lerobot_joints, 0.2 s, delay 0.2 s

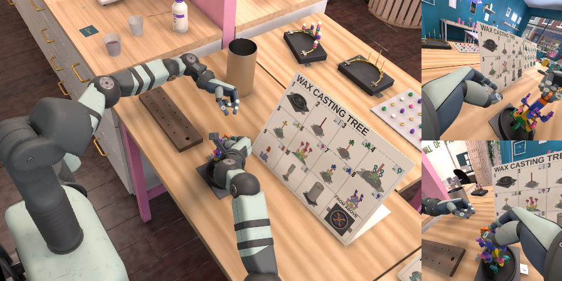R joints 73 12 120 95 50 40 -13, 544 156 173, 5 86 -51, 99 -10 -7, 0, tips 15 30 104, 15 41 105, 5 38 53, -9 36 47. L joints 96 46 63 47 -6 -69 -13, 619 254 158, -32 -86 -40, -94 33 5, 4, tips 13 -27 104, 13 -51 105, 6 -36 62, -9 -34 55. Torso joints 683. Base. Camera 65 -477 1093, 36 54 -76, 84 -54 1
{"right_j1.pos": 73.2, "right_j2.pos": 11.7, "right_j3.pos": 120.0, "right_j4.pos": 95.1, "right_j5.pos": 50.5, "right_j6.pos": 39.8, "right_j7.pos": -12.7, "right_grip.pos": 0, "right_thumb_x.pos": 14.7, "right_thumb_y.pos": 30.3, "right_thumb_z.pos": 104.1, "right_index_x.pos": 14.6, "right_index_y.pos": 41.2, "right_index_z.pos": 105.0, "right_middle_x.pos": 5.0, "right_middle_y.pos": 38.0, "right_middle_z.pos": 53.2, "right_ring_x.pos": -8.8, "right_ring_y.pos": 35.7, "right_ring_z.pos": 47.4, "left_j1.pos": 96.0, "left_j2.pos": 45.7, "left_j3.pos": 62.9, "left_j4.pos": 47.0, "left_j5.pos": -5.8, "left_j6.pos": -69.2, "left_j7.pos": -13.4, "left_grip.pos": 5, "left_thumb_x.pos": 12.6, "left_thumb_y.pos": -26.9, "left_thumb_z.pos": 104.5, "left_index_x.pos": 13.3, "left_index_y.pos": -51.4, "left_index_z.pos": 105.4, "left_middle_x.pos": 5.5, "left_middle_y.pos": -36.2, "left_middle_z.pos": 62.3, "left_ring_x.pos": -8.5, "left_ring_y.pos": -33.6, "left_ring_z.pos": 55.1, "t1.pos": 682.7, "forward.pos": 0.0, "left.pos": 0.0, "turn_left.pos": 0.0}

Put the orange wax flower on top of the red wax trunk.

{"right_j1.pos": 71.1, "right_j2.pos": 11.7, "right_j3.pos": 119.6, "right_j4.pos": 94.6, "right_j5.pos": 49.0, "right_j6.pos": 40.2, "right_j7.pos": -15.4, "right_grip.pos": 0, "right_thumb_x.pos": 16.1, "right_thumb_y.pos": 56.2, "right_thumb_z.pos": 91.1, "right_index_x.pos": 19.7, "right_index_y.pos": 15.2, "right_index_z.pos": 89.0, "right_middle_x.pos": 5.0, "right_middle_y.pos": 38.1, "right_middle_z.pos": 53.1, "right_ring_x.pos": -8.8, "right_ring_y.pos": 35.8, "right_ring_z.pos": 47.3, "left_j1.pos": 95.4, "left_j2.pos": 45.2, "left_j3.pos": 63.3, "left_j4.pos": 45.9, "left_j5.pos": -5.9, "left_j6.pos": -69.7, "left_j7.pos": -13.4, "left_grip.pos": 6, "left_thumb_x.pos": 12.6, "left_thumb_y.pos": -26.4, "left_thumb_z.pos": 104.0, "left_index_x.pos": 13.0, "left_index_y.pos": -50.6, "left_index_z.pos": 105.1, "left_middle_x.pos": 5.5, "left_middle_y.pos": -36.2, "left_middle_z.pos": 62.4, "left_ring_x.pos": -8.5, "left_ring_y.pos": -33.9, "left_ring_z.pos": 54.8, "t1.pos": 683.1, "forward.pos": 0.1, "left.pos": 0.1, "turn_left.pos": 0.0}
